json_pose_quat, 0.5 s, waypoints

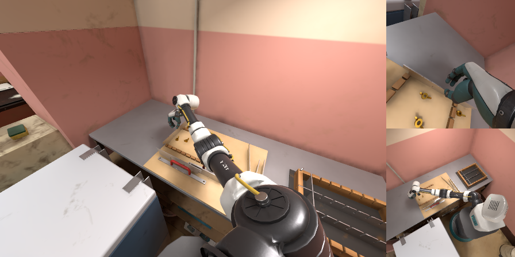R 620 -481 82, 0 0 -100, 97 26 0, 13, tips 15 32 124, 24 61 125, 6 60 125, -10 40 66, -22 39 59. Base. Head -45 38. Camera 68 -67 630, 53 -56 -64, -71 -70 2
{"arm": {"position": [0.620, -0.481, 0.082], "rotation": [0.000, -0.609, -0.793, -0.001], "gripper": 0.013, "thumb": [0.015, 0.032, 0.124], "index": [0.024, 0.061, 0.125], "middle": [0.006, 0.060, 0.125], "ring": [-0.010, 0.040, 0.066], "little": [-0.022, 0.039, 0.059]}, "base": [0.000, 0.000, 0.000], "head": [-0.794, 0.665]}

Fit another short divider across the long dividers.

{"arm": {"position": [0.620, -0.492, 0.074], "rotation": [0.001, -0.613, -0.790, -0.001], "gripper": 0.014, "ring": [-0.010, 0.040, 0.065], "little": [-0.021, 0.039, 0.059]}}
